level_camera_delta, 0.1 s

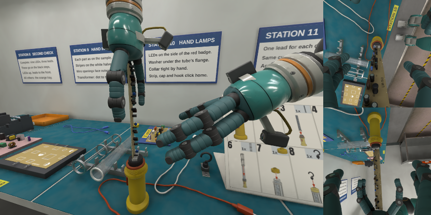R 35 75 198, -83 50 25, -29 0 -96, 126, tips 0 -75 145, 12 74 147, -12 74 147. L -63 40 228, 0 100 0, -1 0 -100, 104, tips 0 61 146, 12 -60 147, -12 -60 147. Base. Camera 284, 0 20 98, 100 0 0

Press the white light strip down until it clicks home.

R500500500t500499500i500500500m500500500 L500510500500500500486t500495500i500512500m500512500 B500500500
